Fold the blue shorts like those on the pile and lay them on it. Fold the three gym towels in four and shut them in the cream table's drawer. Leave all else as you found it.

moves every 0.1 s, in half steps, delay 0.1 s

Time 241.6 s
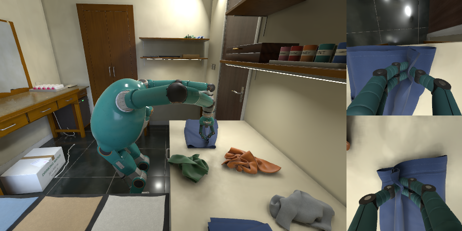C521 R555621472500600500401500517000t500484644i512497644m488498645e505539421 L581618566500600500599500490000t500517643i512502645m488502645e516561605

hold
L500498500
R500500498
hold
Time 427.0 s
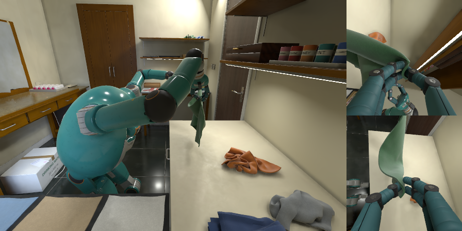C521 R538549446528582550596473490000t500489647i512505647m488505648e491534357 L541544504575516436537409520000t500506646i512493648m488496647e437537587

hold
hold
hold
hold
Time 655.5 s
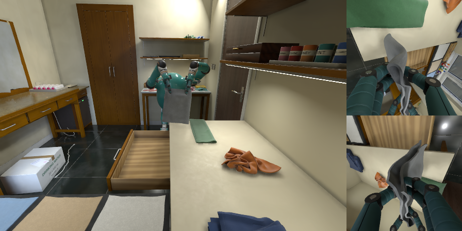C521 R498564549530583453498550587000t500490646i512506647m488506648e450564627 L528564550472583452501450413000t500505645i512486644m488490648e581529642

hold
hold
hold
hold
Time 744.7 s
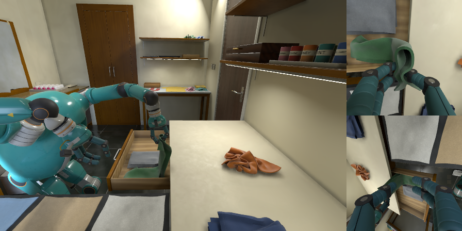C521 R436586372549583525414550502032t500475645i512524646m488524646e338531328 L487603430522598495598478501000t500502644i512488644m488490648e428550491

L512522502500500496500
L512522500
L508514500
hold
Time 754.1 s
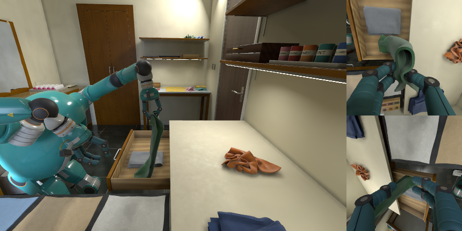C521 R436586372549583525414550502032t500475645i512524646m488524646e338531328 L478569429519598495598481501000t500502644i512488644m488490648e420534487

hold
hold
hold
hold
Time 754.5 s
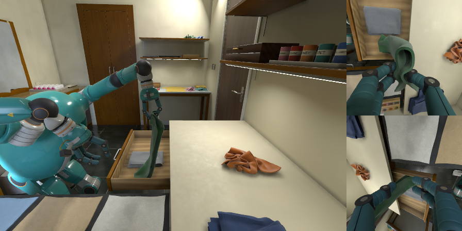C521 R436586372549583525414550502032t500475645i512524646m488524646e338531328 L478569429519598495598481501000t500502644i512488644m488490648e421534487

hold
hold
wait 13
L490482500
L480464500500498500500
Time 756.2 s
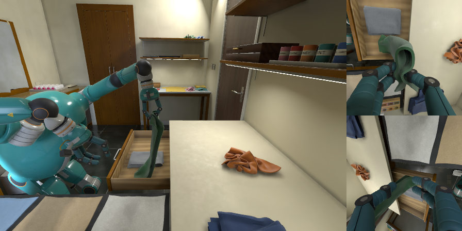C521 R436586372549583525414550502032t500475645i512524646m488524646e338531328 L478569429519598495598481501000t500502644i512488644m488490648e421534487

L476456498
L476456498
L478458500
L478458500500498500500
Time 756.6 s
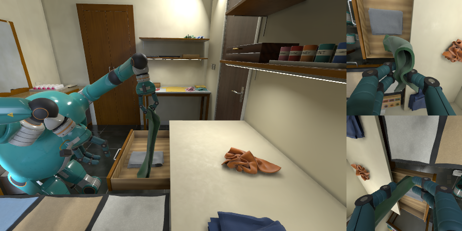C521 R436586372549583525414550502032t500475645i512524646m488524646e338531328 L474562429519598495598481502000t500502644i512488644m488490648e418530487

L474460500e484472494
L470460499500498500500
L470462499500496500500
L470462499500496502500
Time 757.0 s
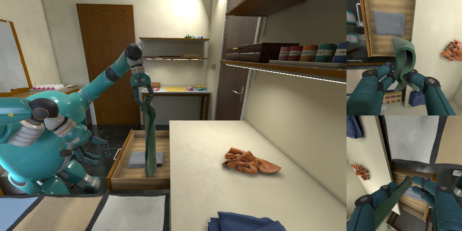C521 R436586372549583525414550502032t500475645i512524646m488524646e338532328 L468553429520598495598481503000t500502644i512488644m488490648e415524487

L470462499500496502500
L470462499500494500500
L468462501496486500500
L466464503494476500500
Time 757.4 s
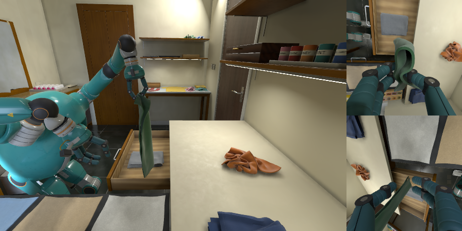C521 R436586372549583525414550502032t500475645i512524646m488524646e338531328 L461544429519598496598481507000t500502644i512488644m488490648e411520487

L466466503494472500500
L468468503496472500500
L480480502498482500500
hold
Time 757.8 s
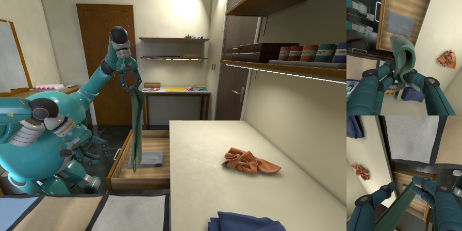C521 R436586372549583525414550502032t500475645i512524646m488524646e338531328 L454536430520598495595482526000t500502644i512488644m488490648e408515489

hold
hold
hold
hold
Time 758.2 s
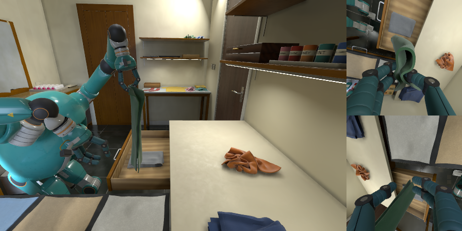C521 R436586372549583525414550502032t500475645i512524646m488524646e338531328 L453535430520598495594482528000t500502644i512488644m488490648e408515489

hold
hold
L498500500498490500500
L496500500496482500500
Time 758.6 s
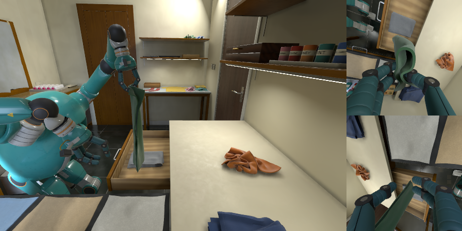C521 R436586372549583525414550502032t500475645i512524646m488524646e338531328 L453536430520598496594482528000t500502644i512488644m488490648e408515489

L496498500494480500500e496492508
L498498500494478500500
L498500500496478500500
L496500500496480500500
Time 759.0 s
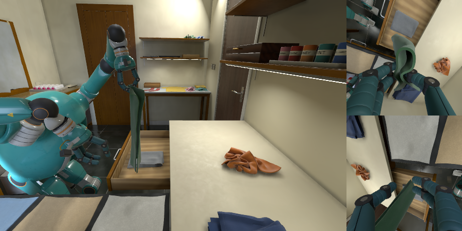C521 R436586372549583525414550502032t500475645i512524646m488524646e338531328 L452535430521598495590483540000t500502644i512488644m488490648e408514490

L496498500496480500500
L498498500496480502500
L498500500496478502500
L496502500496478500500
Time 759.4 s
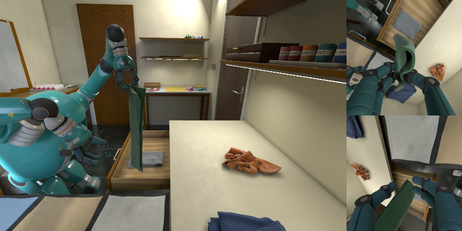C521 R436586372549583525414550502032t500475645i512524646m488524646e338531328 L452535430521598495582485555000t500502644i512488644m488490648e407514490

L496500500496480500500
L496498502494480500500
L496500500494478502500
L498500500496478502500e494494500
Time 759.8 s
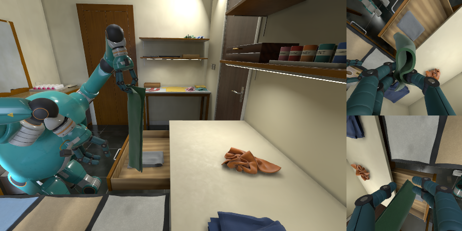C521 R436586372549583525414550502032t500475645i512524646m488524646e338531328 L451535430521598495572488568000t500502644i512488644m488490648e408513492

L498500498496480500500
L496498498496480500500
L496500502496480502500
L498500500496480502500
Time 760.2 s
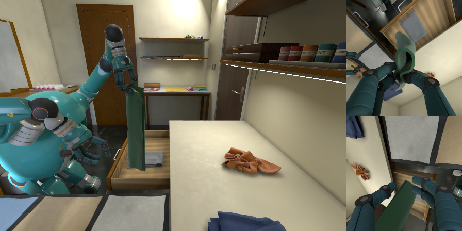C521 R436586372549583525414550502032t500475645i512524646m488524646e338531328 L450535430521598495562490578000t500502644i512488644m488490648e407512492

L498500500496478500500
L496500500496478500500
L496500500494480500500
L496500500494480500500
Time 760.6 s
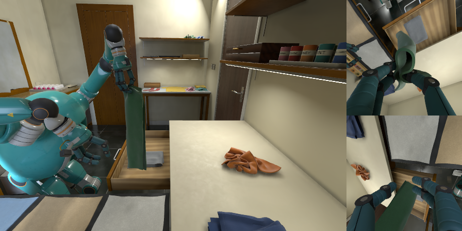C521 R436586372549583525414550502032t500475645i512524646m488524646e338531328 L449536430521598496547494588000t500502644i512488644m488490648e407512492

L498498500496480502500
L498498500496478502500
L496500500496478500500
L496500500496480500500
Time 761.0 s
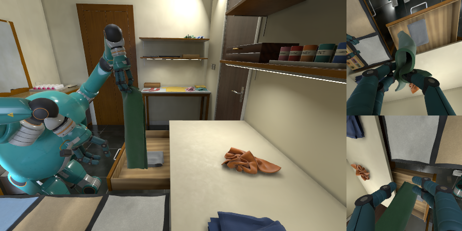C521 R436586372549583525414550502032t500475645i512524646m488524646e338531328 L449536430520598495533498594000t500502644i512488644m488490648e406512492

L496500500496480500500e492492502
L496500500496480500500
L496498500494478500500
L498500500494478502500
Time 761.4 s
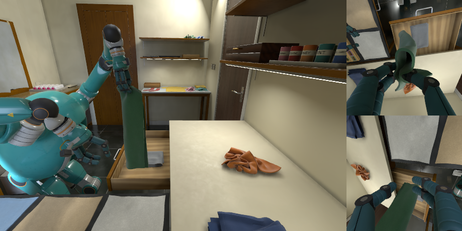C521 R436586372549583525414550502032t500475645i512524646m488524646e338531328 L448536430521598496519500598000t500502644i512488644m488490648e405510493

L498500500496480502500
L498500500496480500500
L496500500496478500500
L496500500496478500500
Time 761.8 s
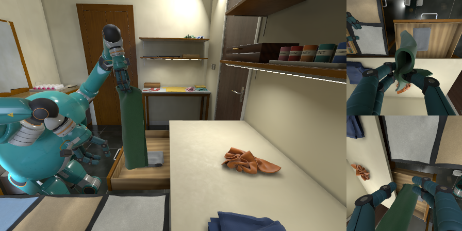C521 R436586372549583525414550502032t500475645i512524646m488524646e338531328 L447536430521598495503504600000t500502644i512488644m488490648e405510494

L496500500496480502500
L496498500496480502500
L498500500496480500500
L498500500496480500500
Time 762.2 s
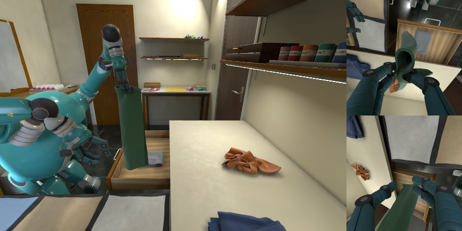C521 R436586372549583525414550502032t500475645i512524646m488524646e338531328 L447536430520598495489507599000t500502644i512488644m488490648e405510494

L496500500494478500500
L496498500494478500500e492492502
L498498500496480500500
L496500500496480502500
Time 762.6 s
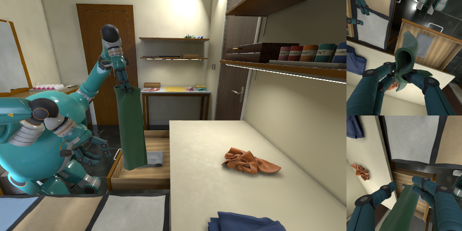C521 R436586372549583525414550502032t500475645i512524646m488524646e338532328 L446536430521598495472511595000t500502644i512488644m488490648e404509495

L496500500496478502500
L498500500496478500500
L496500500494480500500
L496498500494480500500
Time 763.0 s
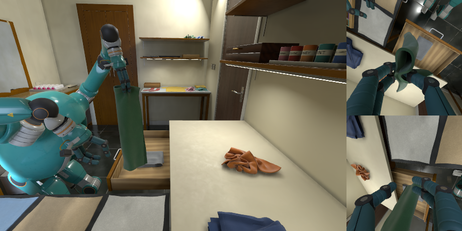C521 R436586372549583525414550502032t500475645i512524646m488524646e338532329 L445536430521598496459513590000t500502644i512488644m488490649e403508494

L498498500496480500500
L498500500496478500500
L496500500496478502500
L496500500496480502500e506502502
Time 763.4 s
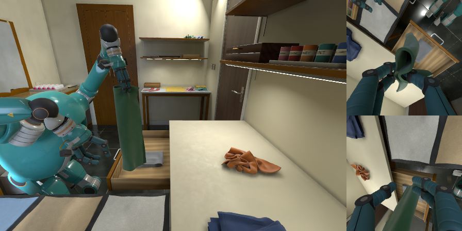C521 R436586372549583525414550502032t500475645i512524646m488524646e338532329 L445536430521598495444516581000t500502644i512488644m488490649e403508495

L498500500496480500500
L498500500496478500500
L496500500496480500500
L496500500496480500500
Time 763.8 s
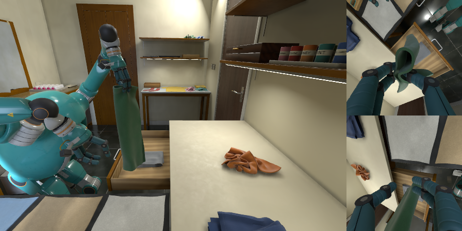C521 R436586372549583525414550502032t500475645i512524646m488524646e338531328 L444536430521598495432518571000t500502644i512488644m488490649e404508495

L496500500494478502500
L496500500494478502500
L498498500496480500500
L498498498496480500500e504506500
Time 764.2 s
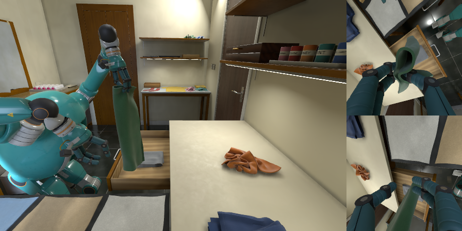C521 R436586372549583525414550502032t500475645i512524646m488524646e338531328 L443536430521598495421520558000t500502644i512488644m488490649e403507496

L496500498496480500500
L496502500496480500500
L496498500496478500500
L496498500496478502500
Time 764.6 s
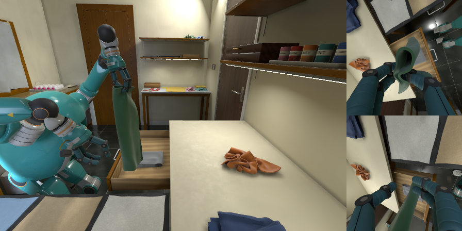C521 R436586372549583525414550502032t500475645i512524646m488524646e338531328 L443536430521598495413521545000t500502644i512488644m488490649e404508496

L496500500496480502500
L498500500496480500500
L498500500496480500500
L496500500494478500500
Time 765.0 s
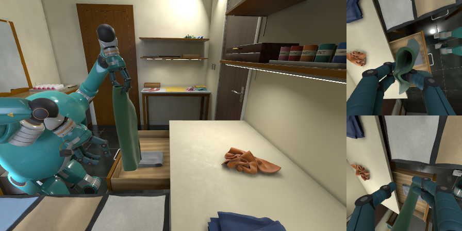C521 R436586372549583525414550502032t500475645i512524646m488524646e338531328 L442536430521598495407521531000t500502644i512488644m488490649e403507496

L496500500494478500500
L498500500496480502500e506506502
L498500500496480502500
L498500500496478500500
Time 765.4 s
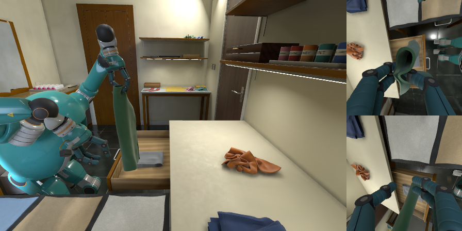C521 R436586372549583525414550502032t500475645i512524646m488524646e338531328 L441535430521598495403521515000t500502644i512488644m488490649e403507497

L496498500496478500500
L496498500496482500500
L498500500498488500500
hold
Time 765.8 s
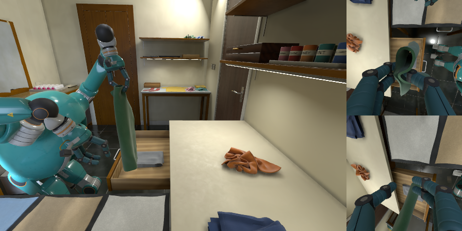C521 R436586372549583525414550502032t500475645i512524646m488524646e338531328 L440535430521598495402521501000t500502644i512488644m488490649e403507497

hold
hold
hold
hold
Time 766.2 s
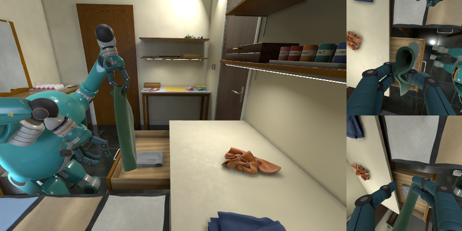C521 R436586372549583525414550502032t500475645i512524646m488524646e338531328 L440536430521598495402521497000t500502644i512488644m488490649e403507497

hold
hold
hold
hold
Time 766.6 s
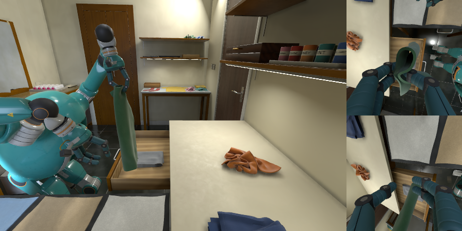C521 R436586372549583525414550502032t500475645i512524646m488524646e338531328 L440536430521598495402521497000t500502644i512488644m488490649e403507497

hold
L496508500
L492516500498498502500
L490520500498496502500
L490520500500496502500
